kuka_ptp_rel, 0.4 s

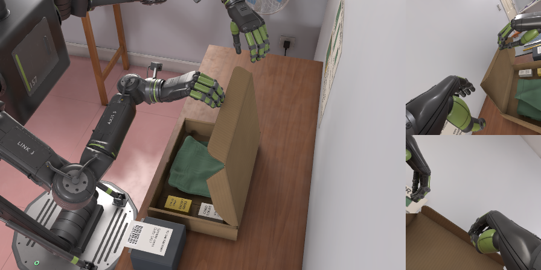R joints 62 16 -77 108 -33 -84 78, 576 16 321, 88 1 -47, 47 0 88, 0, tips 15 53 118, 22 59 124, 4 61 124, -12 58 122, -27 61 109. L joints 72 48 -48 81 90 -65 -21, 611 232 315, 21 -20 -96, -68 68 -29, 66, tips 15 -6 124, 21 -87 125, 3 -87 125, -12 -88 122, -28 -90 109. Torso joints 410. Base. Camera 734 -757 1041, -17 66 -73, 97 25 0

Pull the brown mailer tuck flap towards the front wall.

R: PTP_REL {A1 -0.17, A2 0.07, A3 -0.19, A4 -0.04, A5 -0.53, A6 0.09, A7 0.29}
R: GRIP(3.8)
R: SET_thumb({thumb_x -1.4, thumb_y -10.6, thumb_z 4.6})
R: SET_index({index_x 0.8, index_y 6.4, index_z 2.4})
R: SET_middle({middle_x -0.2, middle_y 3.0, middle_z 1.4})
L: PTP_REL {A1 0.00, A2 0.03, A3 0.00, A4 0.08, A5 -0.01, A6 0.00, A7 0.05}
L: GRIP(65.2)
